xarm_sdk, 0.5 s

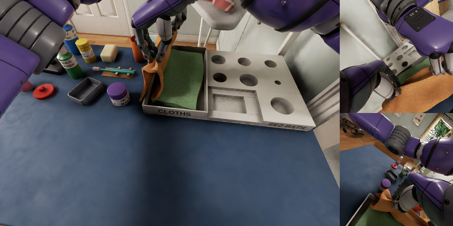R 497 87 137, 0 0 -100, 5 100 0, 1, tips 15 39 124, 21 56 126, 4 54 125, -12 49 122. L 629 72 139, 0 0 -100, 5 100 0, 3, tips 16 -38 123, 21 -57 125, 4 -56 125, -13 -51 122. Base. Head 8 56. Camera 198 10 354, 55 8 -83, 14 -99 0
right.set_servo_cartesian([497.3, 87.4, 136.7, -179.9, 0.2, 177.4])
right.set_gripper_position(13)
right.move_thumb(14.7, 38.5, 123.8)
right.move_index(20.8, 56.0, 126.0)
right.move_middle(4.0, 53.9, 124.7)
right.move_ring(-12.3, 49.3, 121.8)
left.set_servo_cartesian([629.3, 72.2, 138.7, -179.8, 0.1, 177.3])
left.set_gripper_position(25)
left.move_thumb(15.9, -38.3, 123.3)
left.move_index(20.9, -56.5, 125.3)
left.move_middle(3.6, -55.6, 124.5)
left.move_ring(-12.6, -51.5, 121.6)
base.move(0.0, 0.0, 0.0)
head.move(7.9, 56.0)

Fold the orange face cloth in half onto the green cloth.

right.set_servo_cartesian([497.3, 70.4, 126.2, -179.8, -0.2, 177.8])
right.set_gripper_position(0)
right.move_thumb(16.1, 52.1, 118.9)
right.move_index(20.1, 45.6, 122.0)
right.move_middle(4.2, 50.9, 123.3)
right.move_ring(-12.3, 49.2, 121.8)
left.set_servo_cartesian([630.1, 57.3, 127.6, -179.7, 0.1, 177.8])
left.set_gripper_position(0)
left.move_thumb(16.0, -49.4, 119.2)
left.move_index(20.3, -47.7, 122.2)
left.move_middle(3.7, -53.5, 123.7)
left.move_ring(-12.6, -51.6, 121.6)
base.move(-0.1, 0.2, 0.0)
head.move(7.9, 55.9)
